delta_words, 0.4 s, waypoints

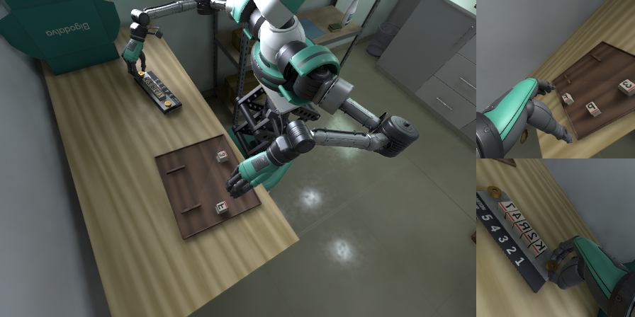R -387 739 862, 1 100 0, -46 0 -89, 20, tips 14 29 123, 23 65 125, 6 64 125, -10 40 60, -21 40 55. L 83 611 280, 0 100 1, 92 0 40, 96, tips 15 12 123, 21 -106 124, 4 -106 125, -13 -107 122, -28 -104 102. Base. Camera 786, 8 86 50, 100 -9 0

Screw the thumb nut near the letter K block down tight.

R down 1 near 2 cw 47 close 15t503515496i499493498m500493498r500501497l500501497 L right 0 B500500500
